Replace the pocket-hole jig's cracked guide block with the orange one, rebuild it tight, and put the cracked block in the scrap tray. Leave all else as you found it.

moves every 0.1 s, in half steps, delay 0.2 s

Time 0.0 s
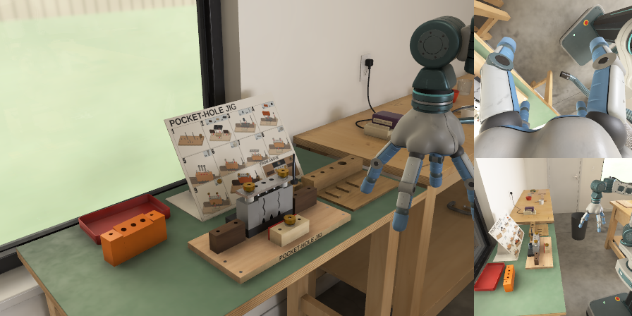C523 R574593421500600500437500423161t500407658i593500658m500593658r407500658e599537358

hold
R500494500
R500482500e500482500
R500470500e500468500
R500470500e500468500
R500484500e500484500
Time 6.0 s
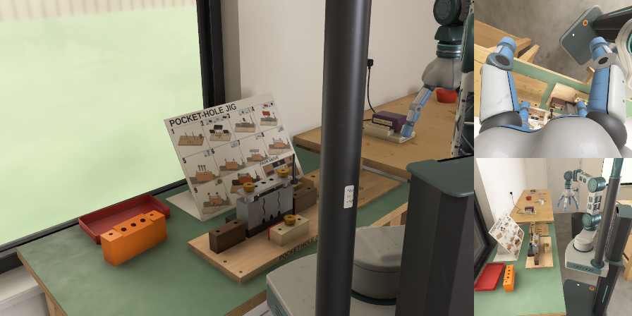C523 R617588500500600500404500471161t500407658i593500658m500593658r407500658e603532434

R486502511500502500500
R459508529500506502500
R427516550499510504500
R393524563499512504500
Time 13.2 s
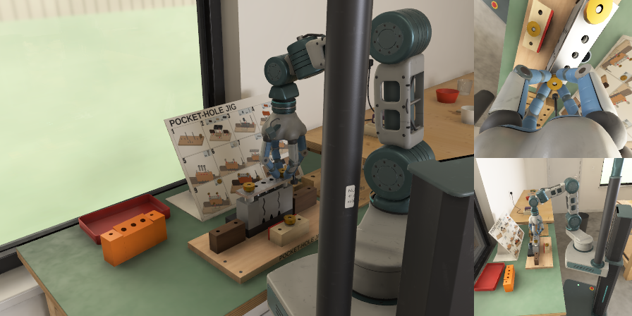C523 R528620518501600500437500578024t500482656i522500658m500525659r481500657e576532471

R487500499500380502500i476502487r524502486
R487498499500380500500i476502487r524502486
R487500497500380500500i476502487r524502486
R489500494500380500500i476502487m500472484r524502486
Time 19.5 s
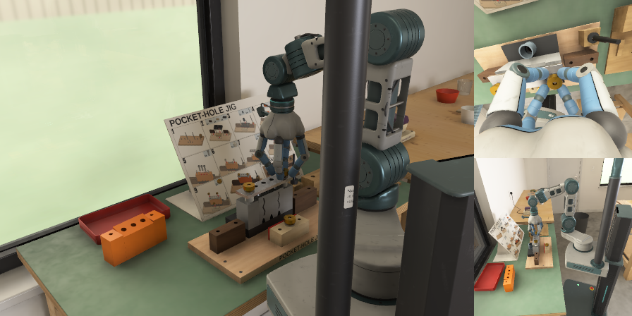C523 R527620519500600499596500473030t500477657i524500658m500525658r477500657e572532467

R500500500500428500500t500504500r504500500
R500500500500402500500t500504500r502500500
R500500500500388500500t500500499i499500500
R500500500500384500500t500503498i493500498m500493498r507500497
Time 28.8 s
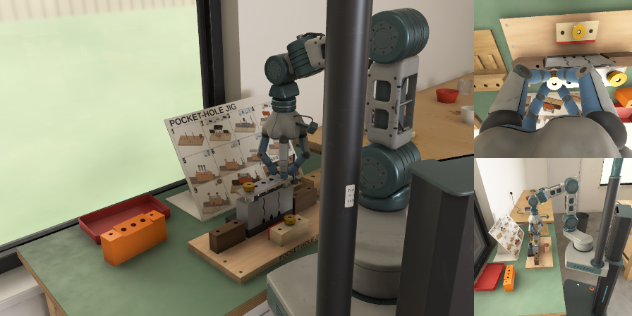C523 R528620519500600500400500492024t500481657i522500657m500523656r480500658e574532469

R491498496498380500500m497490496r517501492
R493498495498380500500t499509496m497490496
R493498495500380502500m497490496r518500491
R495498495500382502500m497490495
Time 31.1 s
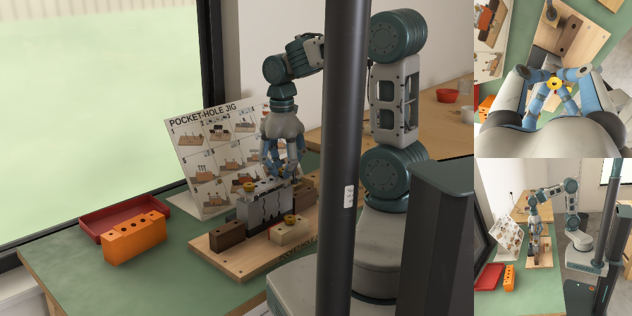C523 R527620519500600500534500406024t500481657i523500657m500524657r480500657e575532471

R497498496500542500500t500496499i504500499m500504499r496500499
R500500498500570500500
R500500498500598500500i501500499m500501500r497500500
R500500500500614500500m500498500
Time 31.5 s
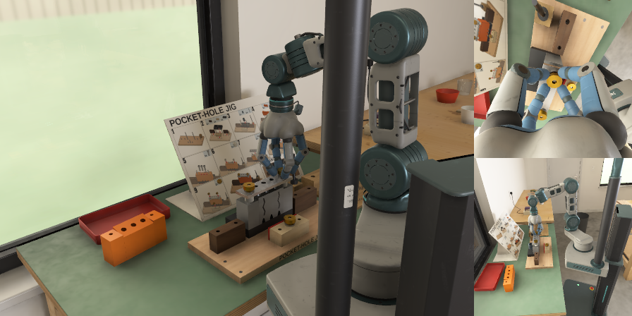C523 R526619519500600500505500400031t500476656i528500657m500527656r477500657e575532470

R500500500500618500500i499500500
R500500500500618500500
R500500498500616500500
R502500498500616498500i499500500
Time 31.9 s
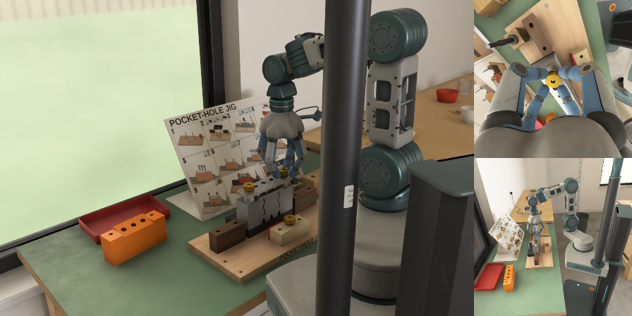C523 R526619519500600500428500431031t500475656i527500657m500525656r476500657e574532469

R502500498500618498500t500502500
R500500498500618500500t500503499
R498500500500616500500
R500500500500616500500t500503499e498500498
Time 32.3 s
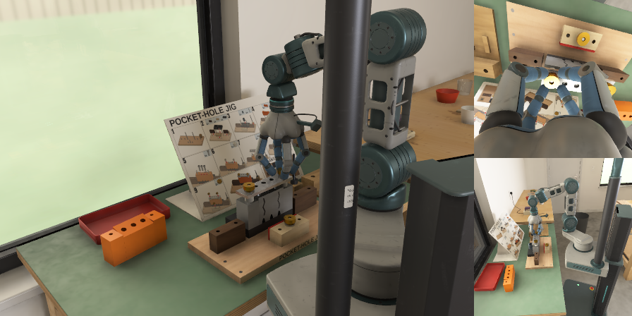C523 R527619519500600500402500521031t500475657i526500657m500525656r475500657e573532468

R498500498500618500500
R500498500500618500500
R498500500500618500500r502500499
R498500500500616500500
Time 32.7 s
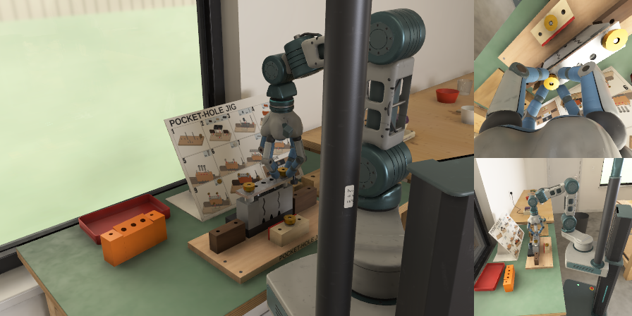C523 R527619518500600500443500582029t500477656i526500657m500525656r474500658e572532467

R500500500500616500500r503500499
R500500498500618500500
R500500498500618500500t500499500r504500498
R500500500502616500500r503500499e492502489
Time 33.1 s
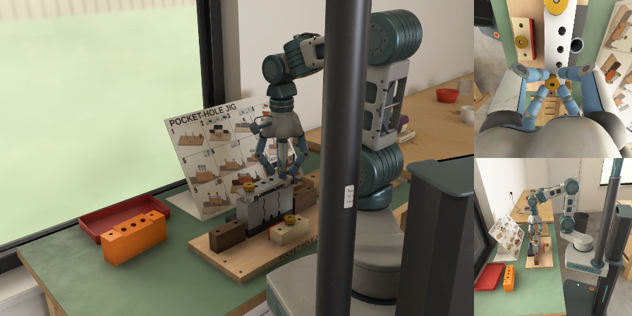C523 R526619519500600500526500596029t500478656i526500657m500525656r475500657e569532465

R500500500502616500500r503500499
R500500500500618500500r503500499
R498500498500618500500m500497499r501500499
R498500500500610500500r499500500
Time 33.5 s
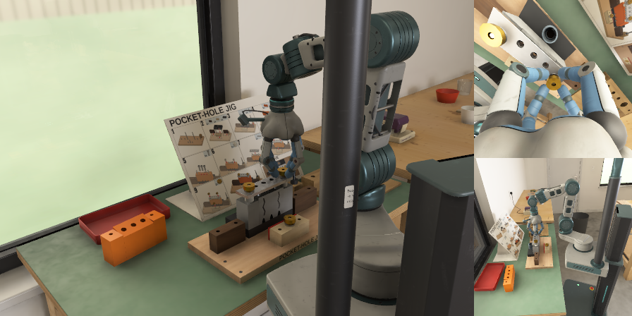C523 R527619519500600500591500542031t500477656i526500657m500526657r477500657e566532463

R500500500500598500500
R500500498500568500500m500496499r499500501
R498498500500530500500
R500498500m500497499
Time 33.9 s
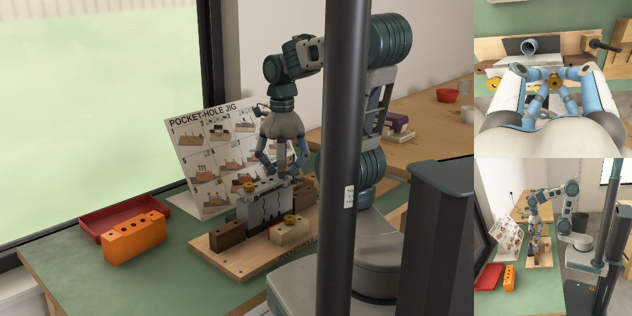C523 R526620518500600500597500475030t500477656i526500657m500525656r476500657e562533460

R500500500
Rt500497502i501500501m500500501
Rt500501502i497500501m500502501r504500500
Rt500502501
Rt500505500i495500500m500502500r505500500
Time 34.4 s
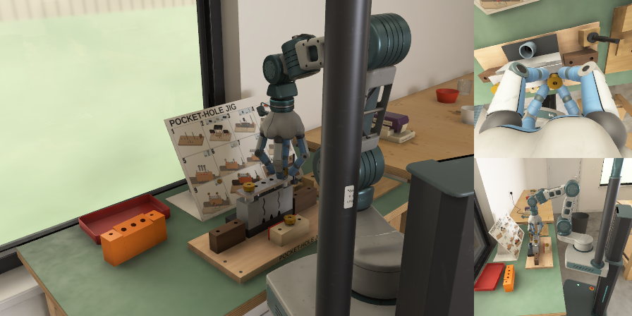C523 R527619518500600500596500472031t500475657i527500657m500525657r476500657e562533460

R500500500500496500500t500505500i500500499r505500500
R500500500500480500500t500505500i500500499r505500500
R500500500500458500500t500505500r499500500e514498509
R500500500500430500500t500502499i493500498m500496499r504500498
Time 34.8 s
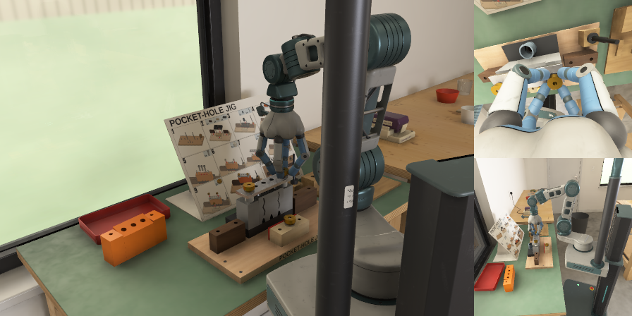C523 R526619519500600500597500475028t500480658i525500658m500527657r480500658e563533460

R502500500500402500500t500505497i488500496m500489496r510500495
R502500500500388500500t500508494i483500493m500483493r517500491
R500500502500384500500i486500494
R501498504500382500500
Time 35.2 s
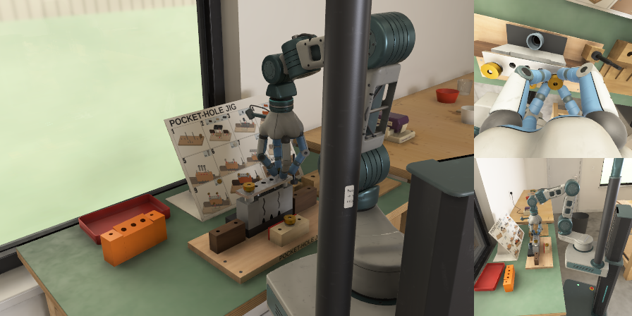C523 R526619518500600500595500532026t500482657i523500657m500527657r481500658e566532463

R499498504500382502500t500507497r515500492
R497498505500382502500
R495498507500382502500m499485493
R493498506500382502500
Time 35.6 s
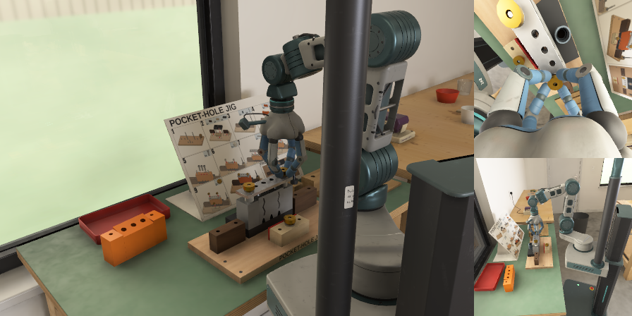C523 R527619518501600500537500593025t500483656i522500657m500526657r481500657e570532465

R493498506500382502500
R491498506500382502500m499485494r516501492
R489498504500382500500m499485494r516501492
R486498503500380500500m498485494r516501492
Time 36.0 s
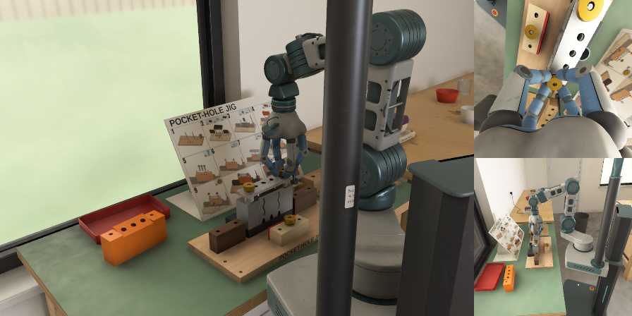C523 R528619518500600500454500589025t500482656i521500657m500526657r480500657e572532466

R486498501500380502500m498486494
R485498499500380502500m498486494r517501492
R485498499500380502500
R485498497500380502500
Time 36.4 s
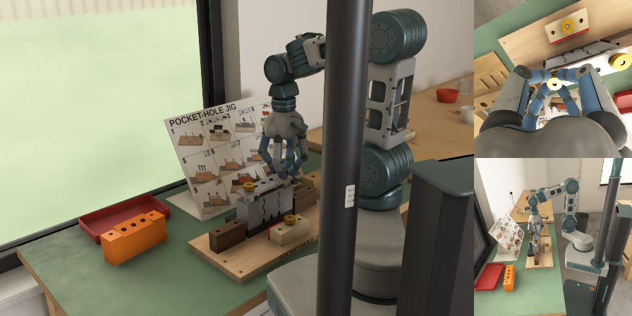C523 R528619519501600500403501522025t500482657i522500657m500526657r480500657e573532468

R485498495500380502500
R486498493500380500500t500509496i486500493r516500492
R488500490498380500500
R490500490498380500500
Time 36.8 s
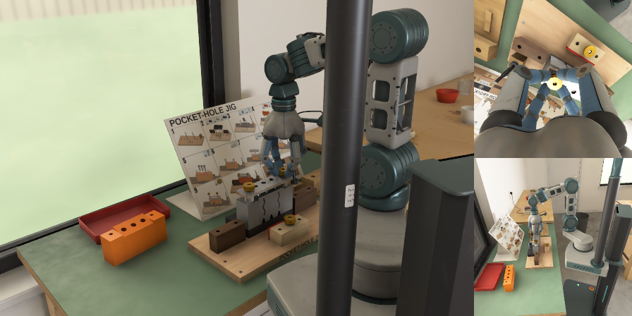C523 R528619520500600500420501440025t500482657i522500657m500525657r481500657e574532469

R492498489500380500500
R494498489500388500500
R496500489498400500500
R498500490498430500500
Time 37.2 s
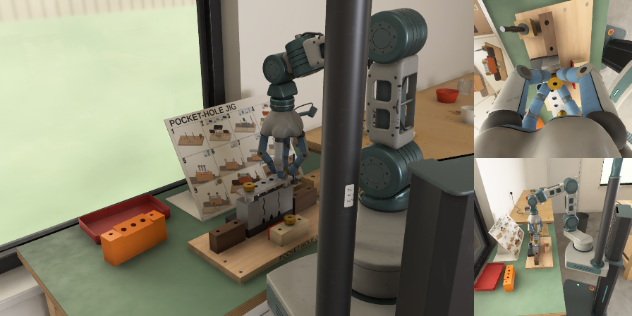C523 R527619520500600501494501400024t500482657i523500657m500525657r482500657e575532470

R498498490498468500500
hold
R500500492
R500498498500500500500
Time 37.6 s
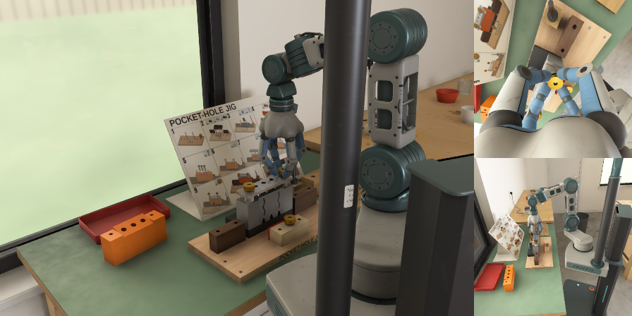C523 R526619520500600500535500406024t500483657i524500657m500525657r482500657e575532470

hold
hold
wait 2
R500500500500500500500t500507496i484501493m501485493r513501493
hold
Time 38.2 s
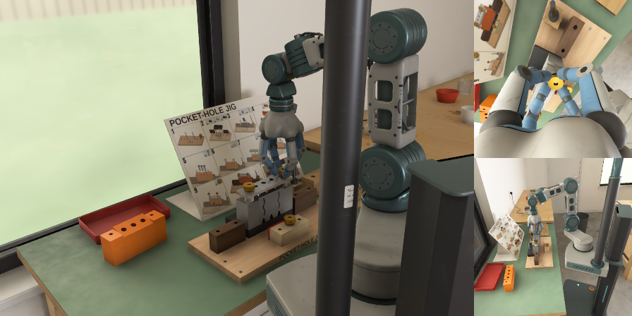C523 R526619520500600501535501406024t500483656i523500657m500526657r482500657e575532470

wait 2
R501498494500504500500t500504498i489501496m501490496r509501496
R500498492500510500500t500501499i497500499m500498499r502500499
R500500492498530500500t500499500i501500500m500502500r498500500
R500500492498554500500t500497500i503500500m500504500r496500500
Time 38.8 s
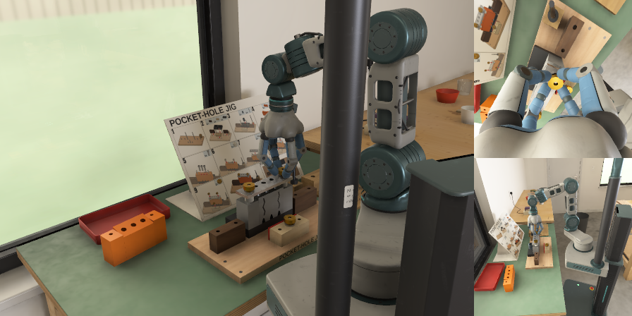C523 R526619520500600501532501405025t500482656i524500657m500526657r482500657e575532470

R501500494500582500500t500496500i504500499m500505500r495500500
R501500496500606500500i502500499m500502500
R502500498500618500500t500500499m500497500
R502500500498618500500i498500500
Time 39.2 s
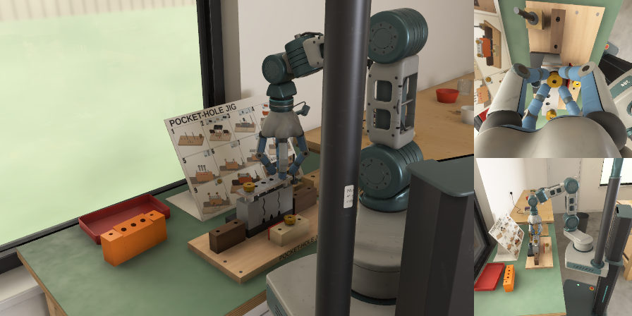C523 R526619519500600501476501403035t500476657i528500657m500530657r477500657e575532469

R500500498498616500500
R502500498500618498500
R500500498500618498500t500503498
R498500498500618500500t500504498
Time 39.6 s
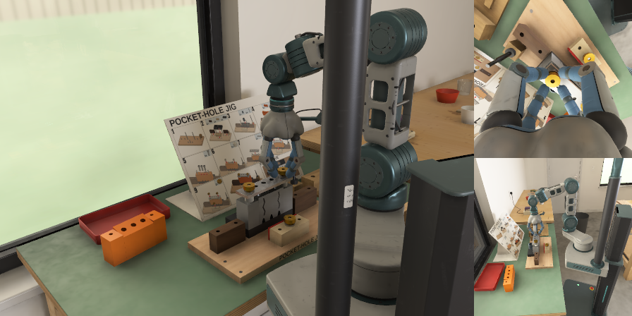C523 R527619519500600500410500455033t500475657i527500657m500526657r476500657e573532468

R498500498500616500500
R498498498500616500500t500505499
R498500498500616500500t500505499e495500497
R498500500500618500500r501500499
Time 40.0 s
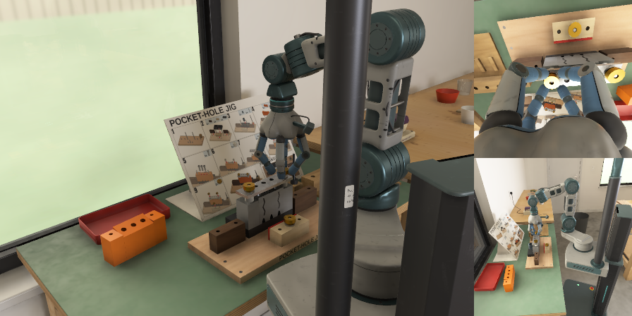C523 R527619519501600500408501539031t500476656i526500657m500526657r476500657e571532467

R498498500500618500500t500504498r502500499
R496498501502618500500
R498500500502616500500r503500499
R498500500500616502500t500502499
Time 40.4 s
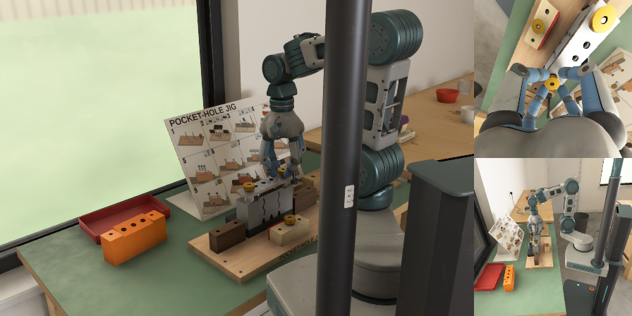C523 R527619518501600500471500596029t500478656i526500657m500526657r475500657e570532465

R498498500500618502500
R498498500500618500500t500501500r504500499
R500500500500618500500r504500498
R500500500500616500500t500498501e485502489
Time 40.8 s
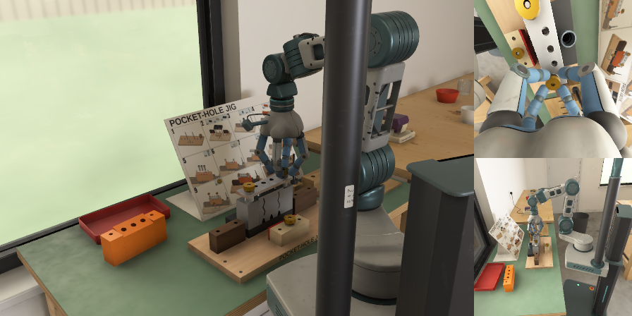C523 R526619518500600500554500584028t500480655i526500657m500527657r476500657e566532462

R500500500502616500500r503500499
R500500500500616498500t500498501r503500499
R498500500500606500500
R500500500500588500500r499500501
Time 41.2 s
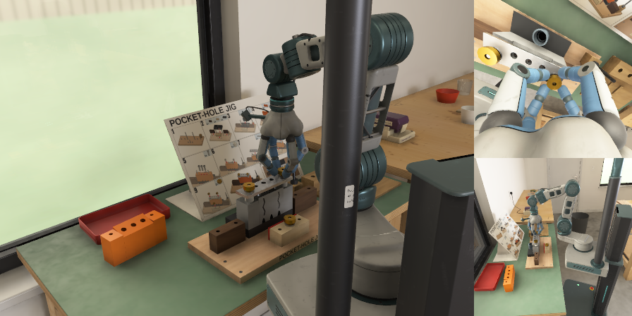C523 R526619519500600500599500514030t500478656i526500657m500527657r478500656e562533460

R502500500500552500500
R500500500500520498500r498500501
Rr499500500
hold
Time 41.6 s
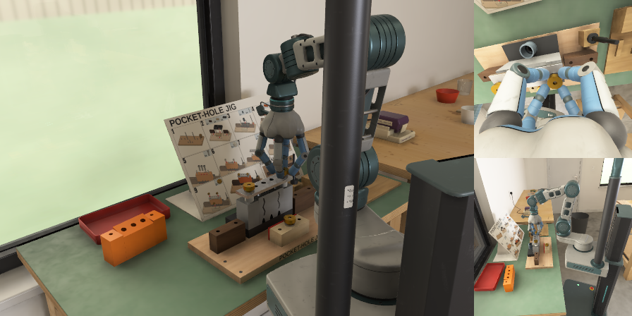C523 R527619519500600500596500471030t500478656i526500657m500527657r477500657e559533458

Rt500502501i496500500m500496500r504500500
hold
R500500500500498500500t500503501m500501501
R500500500500496500500t500504500i501500500r499500500
R500500500500492500500t500501499i497500499m500496499r503500499
